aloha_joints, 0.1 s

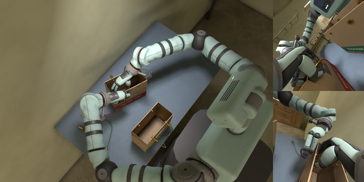R joints 74 36 -57 90 104 -56 20, 510 66 174, -18 35 -92, 51 83 21, 31, tips 10 19 104, 16 62 106, 3 62 105. L joints 66 46 -48 81 155 -93 -55, 484 77 162, -8 -39 -92, 46 80 -38, 1, tips 17 -29 90, 16 -47 91, 5 -38 52. Torso joints 233. Base. Camera 172 406 1310, 23 -31 -92, -80 -60 0
[1.149, 0.802, -0.836, 1.413, 2.703, -1.620, -0.956, 0.01, 0.017, -0.029, 0.090, 0.016, -0.047, 0.091, 0.005, -0.038, 0.052, 1.298, 0.625, -0.988, 1.568, 1.811, -0.969, 0.355, 0.38, 0.010, 0.019, 0.104, 0.016, 0.062, 0.106, 0.003, 0.062, 0.105, 0.233, 0.000, 0.000, 0.000]

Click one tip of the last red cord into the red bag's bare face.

[1.182, 0.768, -0.850, 1.341, 2.752, -1.701, -0.972, 0.01, 0.017, -0.046, 0.080, 0.019, -0.031, 0.080, 0.005, -0.038, 0.052, 1.295, 0.620, -0.993, 1.578, 1.803, -0.964, 0.362, 0.41, 0.016, 0.016, 0.105, 0.019, 0.062, 0.106, 0.003, 0.063, 0.105, 0.233, 0.000, 0.000, 0.000]
